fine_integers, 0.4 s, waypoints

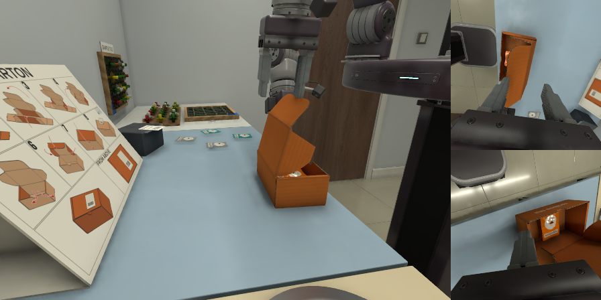R 389 -3 71, 8 41 -91, 6 91 42, 0. L 445 86 211, 5 -8 -100, 99 -9 5, 60. Base. Camera 629 529 258, -16 -93 -34, -99 17 -2
38874,-294,7139,1165,29998,6516,0,44498,8574,21145,22516,20629,-268,6030,0,0,0

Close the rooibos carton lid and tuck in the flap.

38849,-280,6628,1180,30043,6359,0,40406,8895,15677,22631,20710,73,6006,5,12,2
